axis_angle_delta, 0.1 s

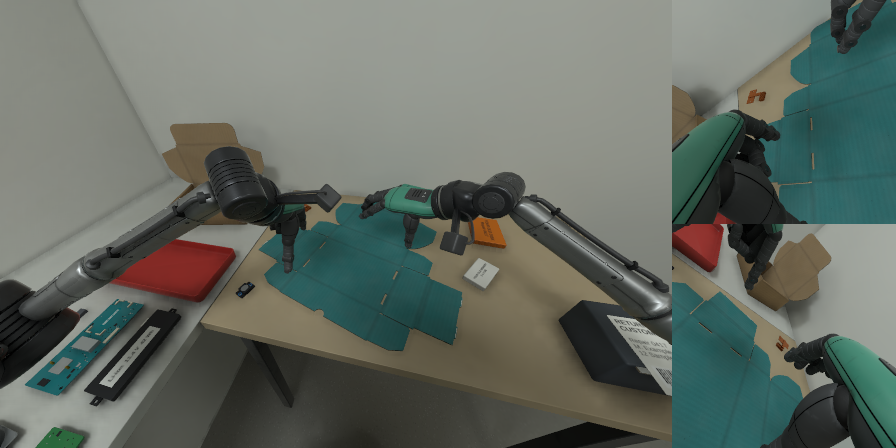R 563 -47 126, 31 21 -93, 41 85 33, 96, tips 15 -12 123, 21 106 124, 4 106 125, -13 107 122, -28 104 102. L 487 137 134, 0 0 -100, -100 0 0, 72, tips 15 12 123, 16 -106 124, 6 -44 74, -10 -40 66, -21 -39 60. Base. Head 7 29. Camera 173 11 450, 77 11 -63, 12 -99 -2

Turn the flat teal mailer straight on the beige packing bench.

right position: -0.9 0.6 -0.5; rotation: -0.55 0.83 0.11 9.0; thumb: 0.0 0.0 0.0; ring: 0.0 0.0 0.0
left position: 0.0 0.0 0.0; thumb: 0.0 0.0 0.0; index: 0.0 0.0 0.0; middle: 0.0 0.0 0.0; ring: 0.0 0.0 -0.1; little: 0.0 0.0 0.0
base: 0.0 0.0 0.0
